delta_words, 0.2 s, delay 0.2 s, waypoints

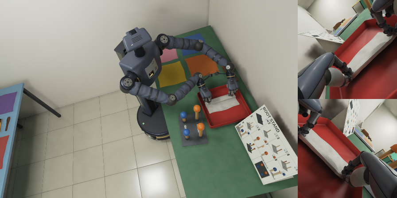R 184 1446 800, 6 96 -27, 39 -27 -88, 0, tips 16 38 125, 23 50 125, 8 49 124, -10 43 56, -22 42 51. L 361 1447 839, 6 96 -27, 1 27 96, 0, tips 13 -39 125, 24 -47 125, 7 -50 126, -10 -43 56, -22 -42 50. Base. Camera 1489, -18 84 51, 98 21 0

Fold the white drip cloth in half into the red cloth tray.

R left 4 down 13 away 17 tipaway 0t503532484i497484493m497487493r500499500l500500500 L left 3 down 14 away 18 tipaway 0t505466484i495515493m497517490r500500500l500500500
